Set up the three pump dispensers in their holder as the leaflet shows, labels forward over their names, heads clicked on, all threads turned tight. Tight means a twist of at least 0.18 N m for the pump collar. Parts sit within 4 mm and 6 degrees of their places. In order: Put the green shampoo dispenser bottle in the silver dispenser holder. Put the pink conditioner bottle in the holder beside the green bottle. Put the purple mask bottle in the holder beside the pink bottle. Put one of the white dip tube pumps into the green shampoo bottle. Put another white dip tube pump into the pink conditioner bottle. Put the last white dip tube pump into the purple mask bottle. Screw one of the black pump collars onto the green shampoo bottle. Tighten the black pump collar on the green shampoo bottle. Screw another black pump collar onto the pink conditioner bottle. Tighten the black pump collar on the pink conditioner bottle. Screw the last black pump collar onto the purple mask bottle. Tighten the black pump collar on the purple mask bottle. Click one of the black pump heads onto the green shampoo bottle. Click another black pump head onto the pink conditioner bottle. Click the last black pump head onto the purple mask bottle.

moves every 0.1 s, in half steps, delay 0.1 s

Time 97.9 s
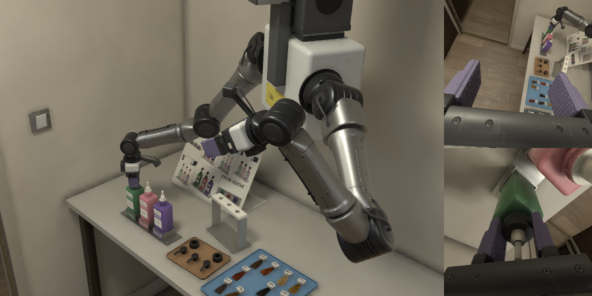C528 R414787718500600500486500401037e489710703 L500633514436551557565497576094e579675485

R500502498500610500500
R500502500500610500500
R500502500500610500500
R502502498500610500500
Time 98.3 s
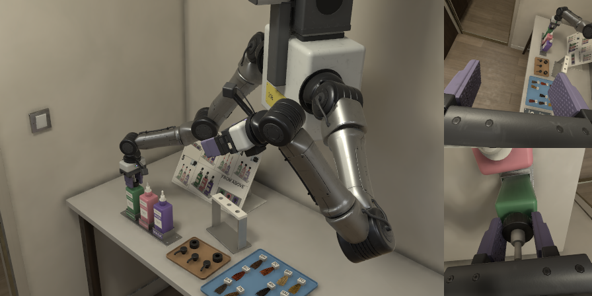C528 R414787718500600500417500444037e488711698 L500633514436551557565497576094e579675485

R502502498500612500500
R500502498500612500500
R500502498500610500500
R500502498500608500500
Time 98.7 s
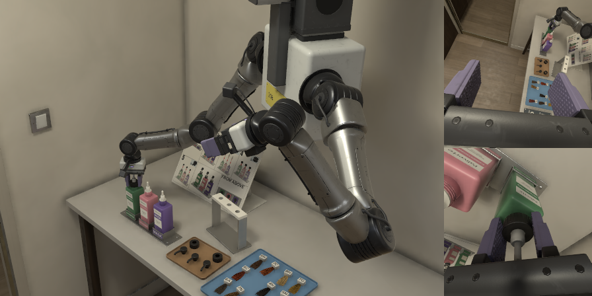C528 R414787718500600500401500515037e487711694 L500633514436551557565497576094e579675485

R502502500500608502500
R502502498500600502500
R500500498498582500500
R500500498498564500500
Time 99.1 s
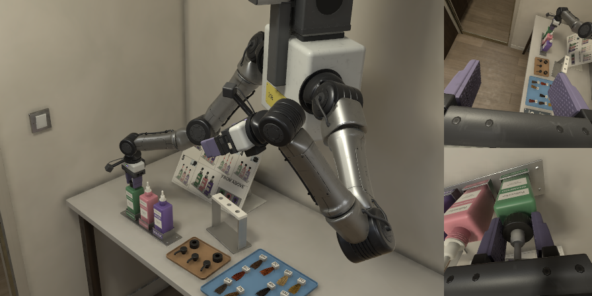C528 R414787718500600501442499581037e485711689 L500633514436551557565497576094e579675485

R500500498500556500500
R500500498498556500500
R500500498498552500500
R500502500500544500500
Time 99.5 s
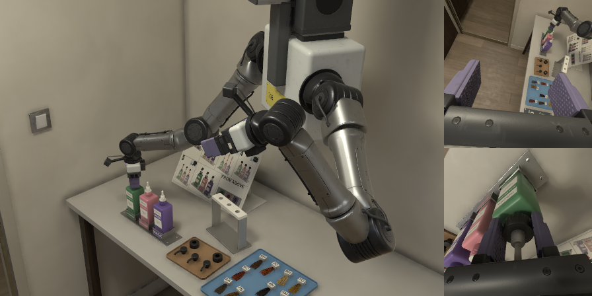C528 R414787718500600500484500599038e484710687 L500633514436551557565497576094e579675485

R500502500500526500500
hold
hold
R502502498500504498510
